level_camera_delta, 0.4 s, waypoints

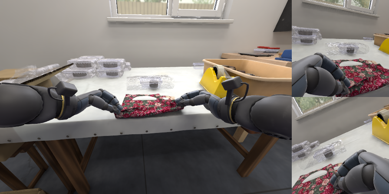R 114 181 300, -83 46 33, 38 1 93, 0, tips 18 40 106, 26 42 107, 7 42 107. L -92 189 277, 73 67 15, 8 13 -99, 0, tips 16 -36 107, 26 -42 107, 7 -42 107. Head -6 27. Camera 988, 0 46 89, 100 0 0

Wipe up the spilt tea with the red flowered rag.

R495463542500499500500t504532481i500477484m500486492 L495457544500500500500t506462480i500524484m500515492
